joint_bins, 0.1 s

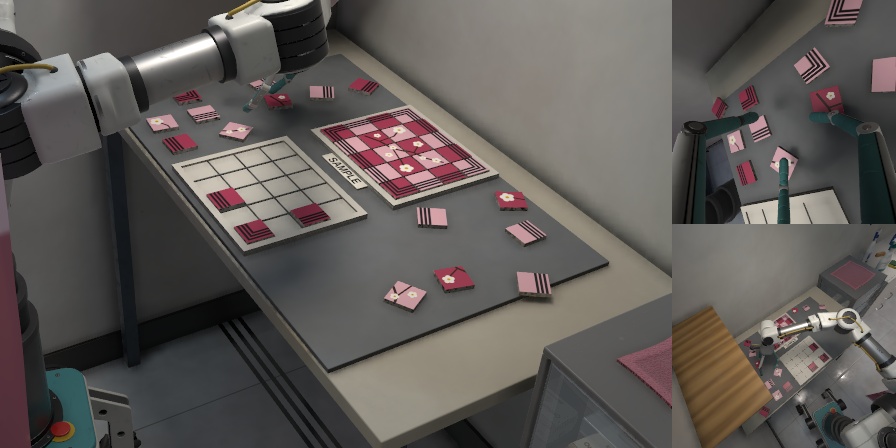R joints 110 -4 -99 74 128 -69 118, 522 282 68, -34 36 -87, 58 -65 -50, 88, tips 0 -50 199, 44 25 199, -44 25 199. Torso joints 215. Base. Camera 87 -1282 922, 30 76 -58, 94 -33 6

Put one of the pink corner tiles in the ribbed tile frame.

127 122 126 120 128 140 141 128 128 128 128 128 128 128 128 128 128 128 128 128 128
